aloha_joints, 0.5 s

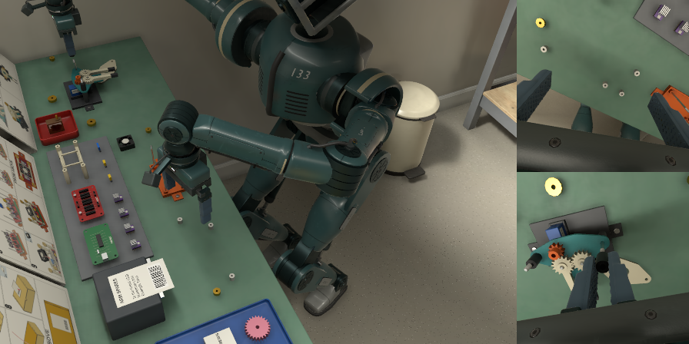R joints -22 106 26 76 -77 95 10, 398 -581 942, 1 -1 -100, -29 -96 0, 14. L joints 109 28 -89 79 -75 103 -127, 508 134 991, 0 0 -100, 0 -100 0, 110. Torso joints 259. Base. Camera 899 772 1839, -47 -51 -72, -75 66 2
[1.907, 0.486, -1.556, 1.382, -1.306, 1.792, -2.212, 1.00, -0.386, 1.847, 0.448, 1.328, -1.341, 1.664, 0.174, 0.13, 0.259, 0.000, 0.000, 0.000]

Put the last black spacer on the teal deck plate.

[1.906, 0.486, -1.556, 1.384, -1.307, 1.791, -2.212, 1.00, -0.405, 1.834, 0.459, 1.332, -1.347, 1.663, 0.175, 0.08, 0.259, 0.000, 0.000, 0.000]
